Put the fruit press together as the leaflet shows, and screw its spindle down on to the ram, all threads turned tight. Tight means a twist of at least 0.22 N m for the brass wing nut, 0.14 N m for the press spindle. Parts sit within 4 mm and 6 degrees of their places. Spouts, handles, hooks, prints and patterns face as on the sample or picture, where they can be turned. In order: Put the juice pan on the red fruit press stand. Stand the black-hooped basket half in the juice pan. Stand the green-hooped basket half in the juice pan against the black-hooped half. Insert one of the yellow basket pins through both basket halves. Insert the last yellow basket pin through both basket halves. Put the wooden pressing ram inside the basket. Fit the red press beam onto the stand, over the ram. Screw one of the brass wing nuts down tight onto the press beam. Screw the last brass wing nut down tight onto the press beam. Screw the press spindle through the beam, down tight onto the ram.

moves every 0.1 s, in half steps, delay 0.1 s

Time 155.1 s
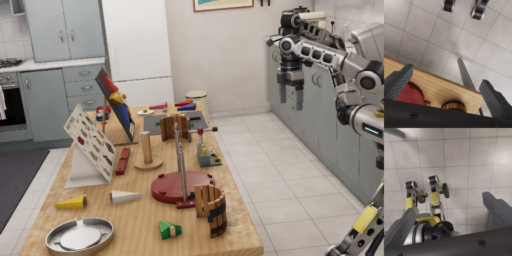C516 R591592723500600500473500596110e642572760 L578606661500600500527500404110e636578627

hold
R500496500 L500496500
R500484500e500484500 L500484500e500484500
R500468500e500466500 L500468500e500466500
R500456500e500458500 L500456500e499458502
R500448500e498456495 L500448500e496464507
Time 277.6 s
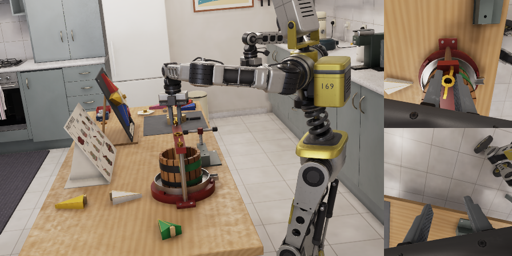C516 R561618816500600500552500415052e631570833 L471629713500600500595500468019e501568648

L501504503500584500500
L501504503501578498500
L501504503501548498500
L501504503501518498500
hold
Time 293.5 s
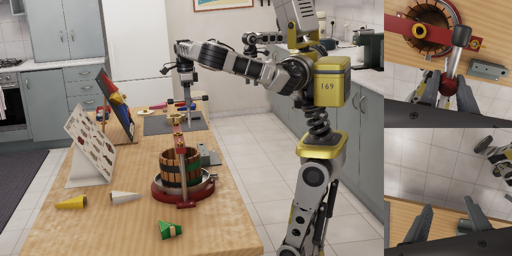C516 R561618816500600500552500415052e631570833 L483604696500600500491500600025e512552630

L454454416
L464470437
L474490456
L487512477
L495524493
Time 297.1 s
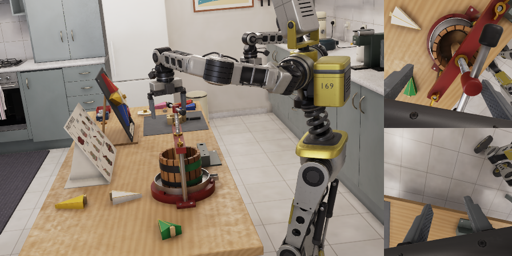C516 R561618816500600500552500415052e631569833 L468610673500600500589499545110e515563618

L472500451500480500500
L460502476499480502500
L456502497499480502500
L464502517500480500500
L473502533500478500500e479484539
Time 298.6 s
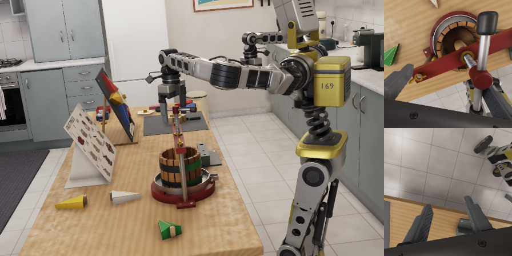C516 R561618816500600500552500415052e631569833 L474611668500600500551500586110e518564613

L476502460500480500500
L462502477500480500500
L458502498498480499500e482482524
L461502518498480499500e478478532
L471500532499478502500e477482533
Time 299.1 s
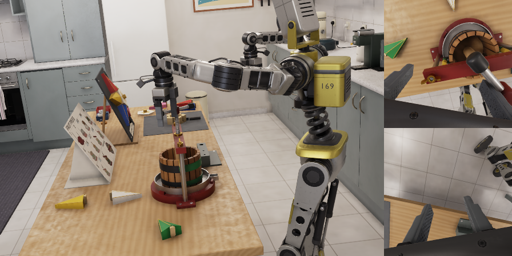C516 R561618816500600500552500415052e631569833 L465611662500600500532500595110e518564614

L488500543500478500500e482486529
L513500548500480500500e490488519
L535500544502480501500
L552500526500480500500
L560500507500480500500
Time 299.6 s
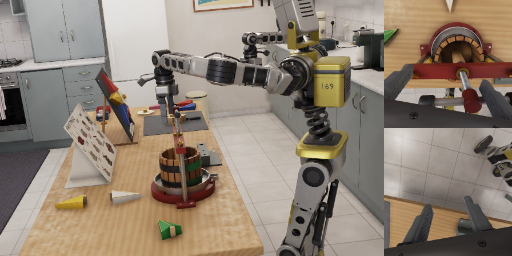C516 R561618816500600500552500415052e631570833 L470611672500600500512500599110e516562617

L561502492500480500500
L555502478500480500500
L539500462500480500500
L520500450501480498500
L496502452501480498500
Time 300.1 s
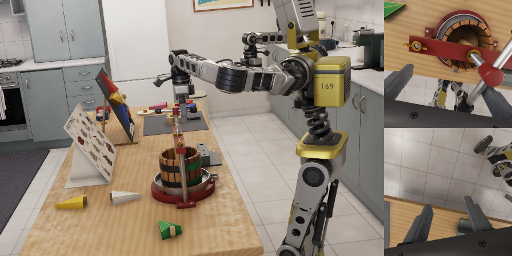C516 R561618816500600500552500415052e631570833 L483611665500600501492499600110e524568606

L476502464500480500500
L464502483498480499500
L458502498498480499500
L462502516500480500500
L470500534502480501500e476472532
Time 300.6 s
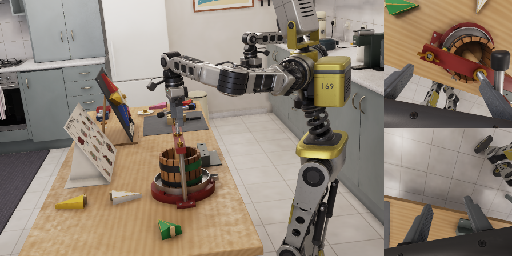C516 R561618816500600500552500415052e631570833 L474612661500600501473500596110e522567609

L491500550500480500500
L513500555499478502500
L535502549500480500500
L549502536500480500500
L557500521500480500500
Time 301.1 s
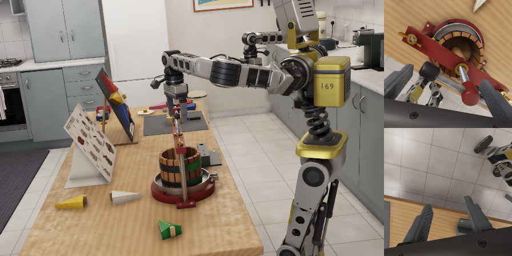C516 R561618816500600500552500415052e631570833 L479612674500600500454500589110e518562614

L561500506500480500500
L552500483500480500500
L538502464501480498500
L515502456501480498500
L495502459500480500500
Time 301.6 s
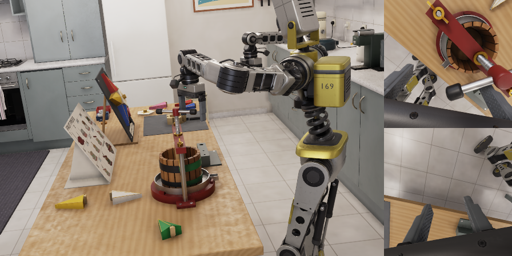C516 R561618816500600500552500415052e631570833 L490612669500600500438500579110e525568606

L476502469500480500500
L463502480500480500500
L456502497500478500500
L456500517500478500500e476474528
L471500541498480499500e471464537
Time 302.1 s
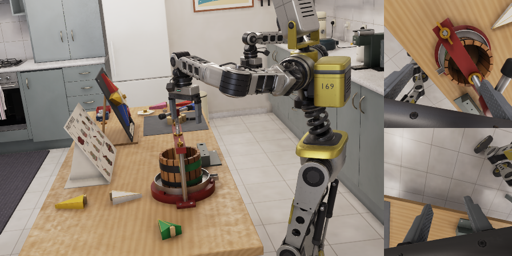C516 R561618816500600500552500415052e631569833 L482613666500600500424500565109e523567607

L485500553500482500500
L496502537500488500500
hold
L499500502
hold
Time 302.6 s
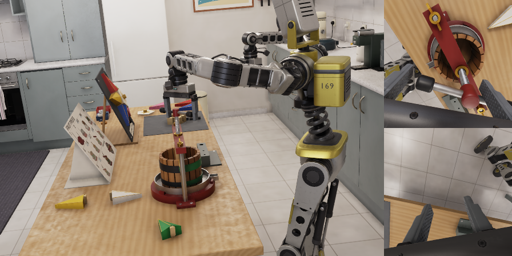C516 R561618816500600500552500415052e631569833 L480613673500600500418500557110e519562613

L503500504
L514500521500492500500
L527500542500484500500
L542500545500480500500
L550502534500480500500
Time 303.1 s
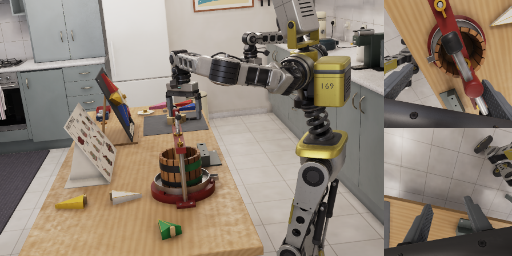C516 R561618816500600500552500415052e631569833 L485613680500600500413500548110e517560616

L552500510502480501500
L549500485502480501500
L533500468500480500500
L512502461500480500500
L491502461499480497500
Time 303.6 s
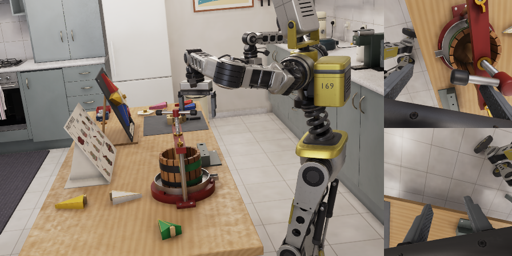C516 R561618816500600500552500415052e631569833 L495613676499600501405499531110e522564609

L480502466499480497500
L463502480500480500500e503496499
L452504497500478500500
L454502523500478500500
L465502545500480500500
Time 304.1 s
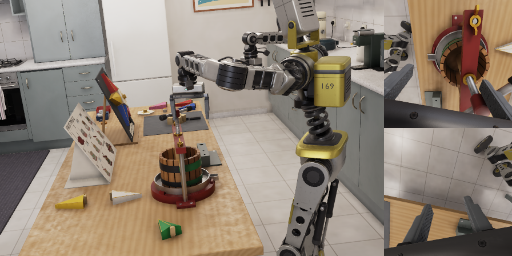C516 R561618816500600500552500415052e631570833 L487614672500600501401500513109e523564609

L480500558500480500500
L496500562500480500500
L513500559499480502500
L522500548500482500492
L497500514500490500500
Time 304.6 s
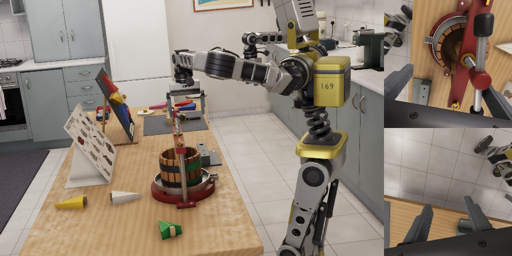C516 R561618816500600500552500415052e631570833 L486614689500600500400500492110e514556623

L462500477502496501460
L446502457502500501460
L448502458500500500460e504504493
L468500476500500500481
hold
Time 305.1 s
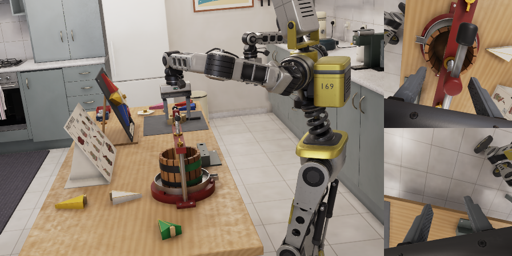C516 R561618816500600500552500415052e631570833 L475614681500600501400500490066e515558621

hold
hold
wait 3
L500500500500500500460
L500500500500500500460
L500500500498500499460
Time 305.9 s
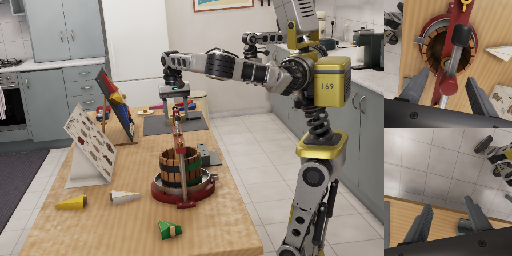C516 R561618816500600500552500415052e631570833 L474614681500600501400500490033e515558621

L500500500498500499475
L500500500500508500500
L500500500500544500500
L500500500500584500500
L500500500500602500500
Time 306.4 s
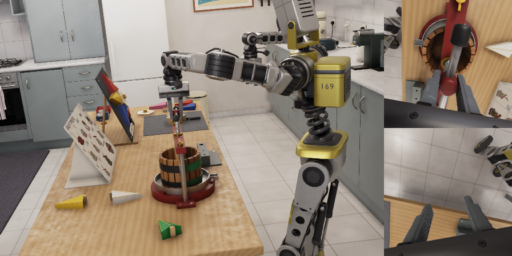C516 R561618816500600500552500415052e631570833 L474614681500600500400500505025e514558621

L500500500500604500500e498504499
L500500500500604500500
L500500500500604500500
L500500500500604500500
L500500500500604500500e500502500
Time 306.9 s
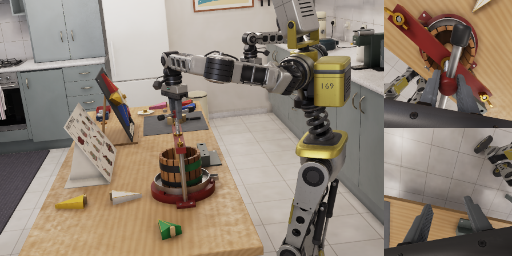C516 R561618816500600500552500415052e631569833 L474614681500600500458500591025e514561620

L500500500500606500500
L502500501500600500500
L500500500500562500500
hold
L499500502500504500500
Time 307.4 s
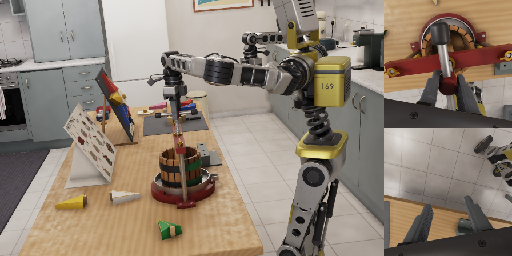C516 R561618816500600500552500415052e631570833 L474614681500600500531500595026e513562620

hold
L500500500500504500500
L500500500500520500500
L500500500500536500500
L502500501500528500500
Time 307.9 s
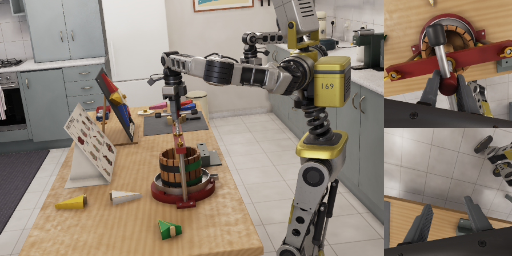C516 R561618816500600500552500415052e631570833 L474614681500600500542500591026e513562620

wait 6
L502502501
hold
hold
L502502501500506500526
hold
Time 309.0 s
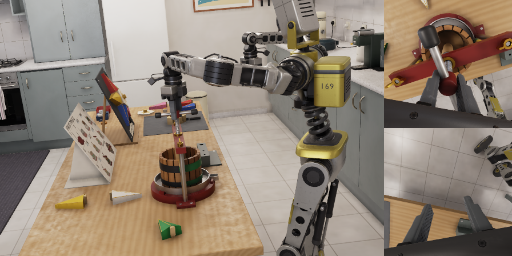C516 R561618816500600500552500415052e631570833 L474614681500600500547500588026e513563620

hold
L500500500
hold
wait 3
L498500499
hold
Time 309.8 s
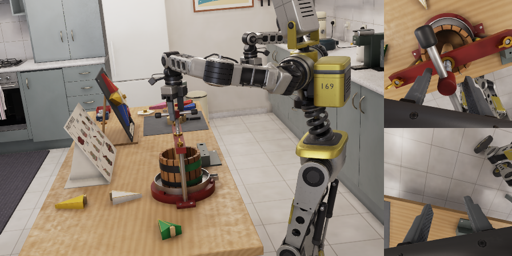C516 R561618816500600500552500415052e631570833 L475614681500600500550500587052e513563620

hold
hold
L500484500
L500466500
L503450499e505478503
L510446499
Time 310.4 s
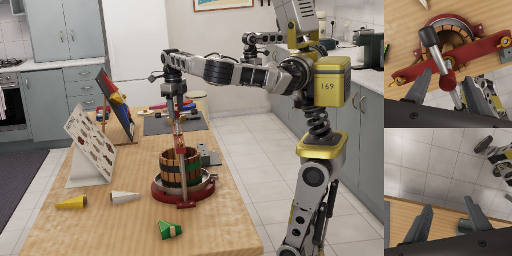C516 R561618816500600500552500415052e631570833 L475609681500600500550500587052e514560621

L528464495
L547490489
L566514483
L570530483
L551548489
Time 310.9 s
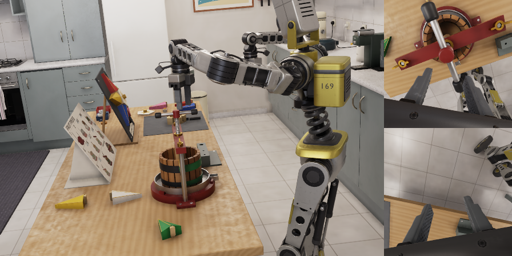C516 R561618816500600500552500415052e631570833 L484605679500600500550500587052e517561615

L525560495
L516570495
L496502498500500500500
L490500497497500501500
L480468498501498507496
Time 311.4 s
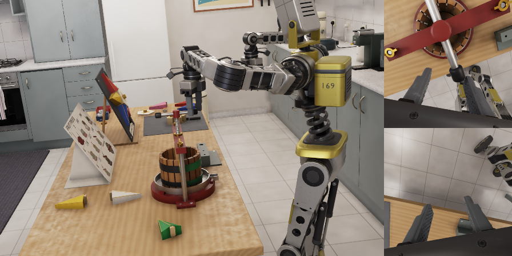C516 R562618816500600500552500415052e631570833 L492612678499600503549497587053e520566611

hold
hold
L495484497
L496464500
L500442500496500498503
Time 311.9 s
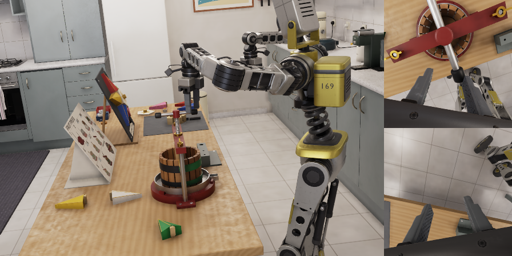C516 R561618816500600500552500415052e631569833 L490606678497600504549498587049e520564611

L501430498494500494500
L500440500494500494500e493466521
L500458500495500497500e496474516
R500500500 L500480500e501484507
Le501496503
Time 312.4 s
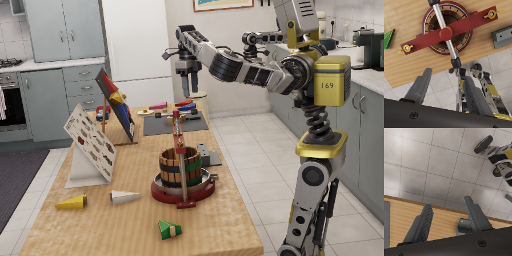C516 R561618816500600500552500415052e631569833 L490590678500600499549501587052e519557616

L500500500
hold
L501500503
L499500518
L499500536
